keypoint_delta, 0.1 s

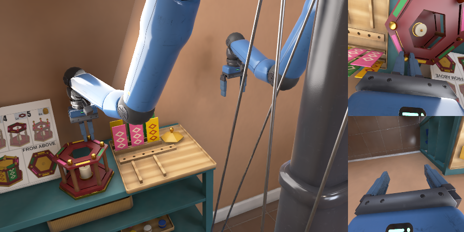R 246 470 1178, 0 100 0, -91 0 -42, 94. L -341 503 877, 2 100 -5, -93 0 -37, 14. Base. Camera 1450, -2 44 90, 100 5 0

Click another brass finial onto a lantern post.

R500500500 L501516499514501505488501494 B500500500
